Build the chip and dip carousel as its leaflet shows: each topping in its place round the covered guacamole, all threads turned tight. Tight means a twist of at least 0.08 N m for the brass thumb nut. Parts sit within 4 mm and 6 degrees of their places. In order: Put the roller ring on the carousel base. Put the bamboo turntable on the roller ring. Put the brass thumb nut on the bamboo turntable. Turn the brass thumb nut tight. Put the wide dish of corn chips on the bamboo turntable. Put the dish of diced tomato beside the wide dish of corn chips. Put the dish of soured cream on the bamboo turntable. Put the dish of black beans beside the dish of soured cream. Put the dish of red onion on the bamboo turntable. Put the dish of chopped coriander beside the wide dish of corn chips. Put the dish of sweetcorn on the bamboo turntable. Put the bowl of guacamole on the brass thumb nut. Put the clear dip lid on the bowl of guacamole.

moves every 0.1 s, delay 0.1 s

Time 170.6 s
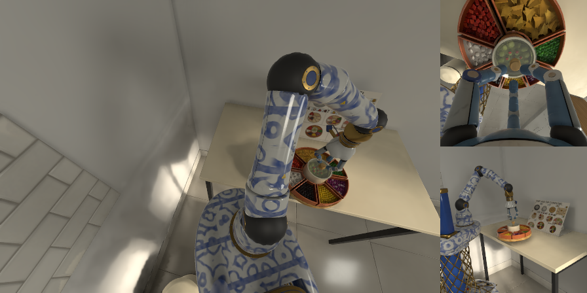C555 R608649335505600502593496463030t500477646i519511646m480511646e534551326

R475456481500502500500t500481501i517510501m483510501
R476465482t500481500i517510500m483510500
R482477487499501501500t500484500i515509500m485509500
R491489493i510506500
hold
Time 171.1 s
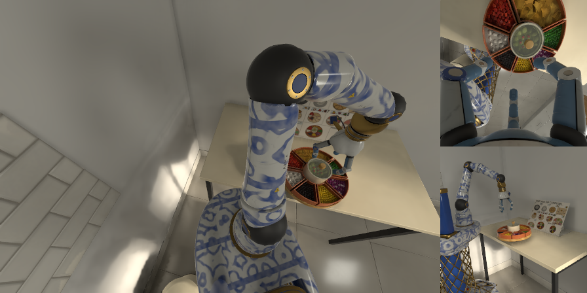C555 R598631328506600502592496461083t500450647i542524647m457524647e521540310

R500499500
hold
hold
hold
hold
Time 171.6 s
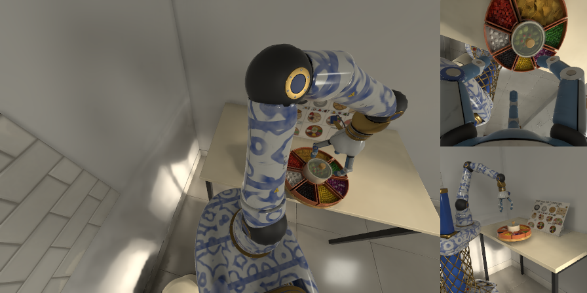C555 R598630328505600502592496461089t500447647i545526647m454526647e520540310

hold
hold
hold
hold
hold
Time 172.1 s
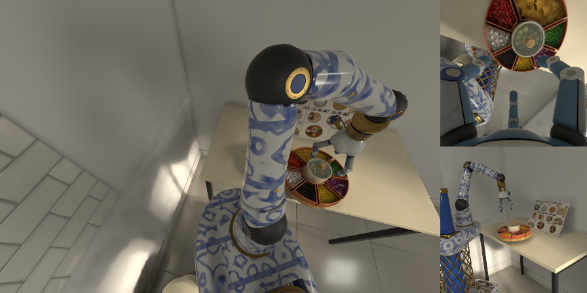C555 R598630328505600502592496461089t500447647i545526647m454526647e520540310

hold
hold
hold
hold
hold
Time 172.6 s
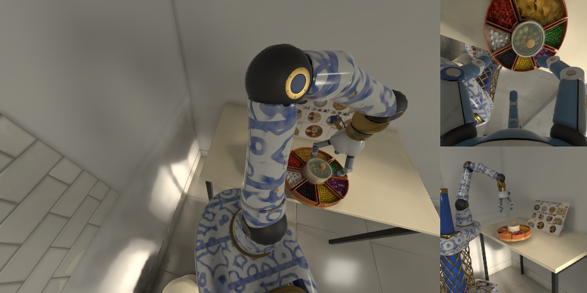C555 R598630328505600502592496461089t500447647i545526647m454526647e520540310

done
